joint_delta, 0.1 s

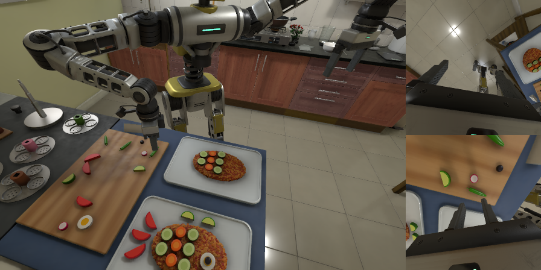R joints 70 81 -92 132 -108 76 -25, 295 -300 880, 1 1 -100, -98 20 0, 36. L joints -32 132 35 95 124 -83 27, 439 322 1122, 0 0 -100, 0 -100 0, 110. Torso joints 434. Base. Camera 776 -356 1357, -65 34 -68, 42 90 5

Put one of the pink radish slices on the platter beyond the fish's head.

R477562490498489465474500 B500500500
